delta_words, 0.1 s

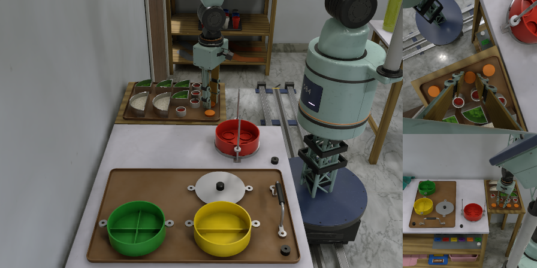R 34 833 1369, 0 100 0, -53 0 -85, 37. Base. Camera 867, 0 59 81, 100 0 0

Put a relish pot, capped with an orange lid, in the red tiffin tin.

R up 6 close 9
